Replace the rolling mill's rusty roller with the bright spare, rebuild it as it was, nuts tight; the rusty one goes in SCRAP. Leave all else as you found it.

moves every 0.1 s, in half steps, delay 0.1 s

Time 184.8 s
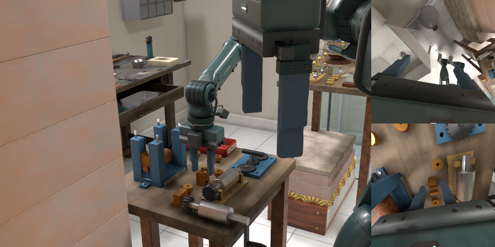C521 R505634510500600500584500446038e546552567 L517544348500600500488500599110e591494339

R473408502500544500500
R457410504500578500500
R441418506500602498500e482470485
R428430506498606498500e470472471
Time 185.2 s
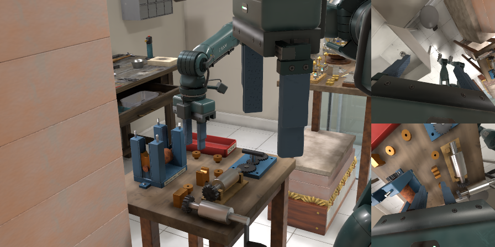C521 R499614510499600500560500420038e546546568 L517544348500600500488500599110e591494339

R415446504500606500500
R406466507500606500500
R410496507500596500500
R424528505500576500500
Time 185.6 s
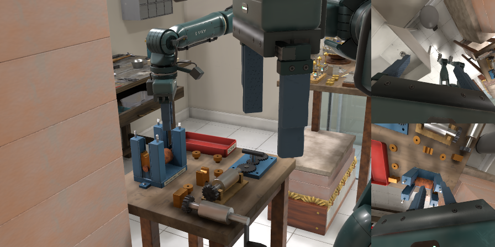C521 R481602511501600500483500401038e538541560 L517544347500600500488500599110e591494339

R449560505502548502500
R475586503502520502500
R493592503
R500576502
